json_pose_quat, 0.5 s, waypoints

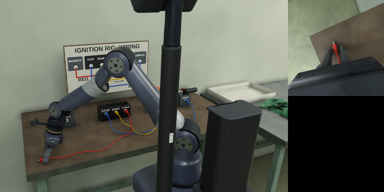R 386 474 19, 3 35 -94, 99 -11 0, 28. Base. Camera -664 527 688, 84 -41 -37, -43 -90 2
{"arm": {"position": [0.386, 0.474, 0.019], "rotation": [0.119, -0.733, -0.657, -0.131], "gripper": 0.028}, "base": [0.000, 0.000, 0.000]}

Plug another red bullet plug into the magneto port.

{"arm": {"rotation": [0.121, -0.729, -0.661, -0.130], "gripper": 0.000}}
